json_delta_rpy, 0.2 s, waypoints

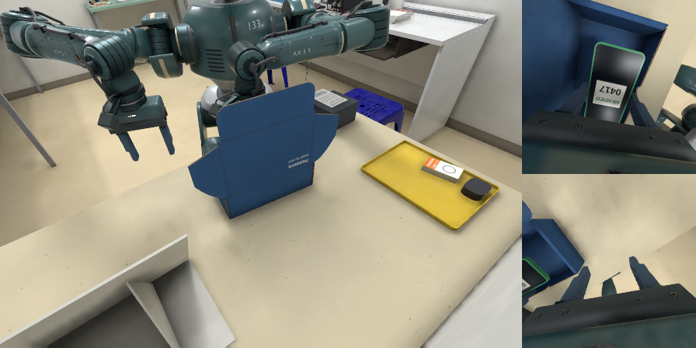R 436 -239 157, 0 2 -100, 0 -100 -2, 70. L 425 -5 116, 0 0 -100, -96 -28 0, 70. Base. Camera 960 -62 518, -73 9 -68, 18 98 -7

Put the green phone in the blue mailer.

{"right": {"position": {"x": 0.1, "y": 0.0, "z": -0.1}}, "left": {"position": {"x": 1.1, "y": -2.6, "z": -48.6}, "rotation": {"roll": 0.1, "pitch": 0.2, "yaw": 0.0}, "grip": 0.56}, "base": {"forward": -0.1, "left": 0.0, "turn_left": 0.0}}
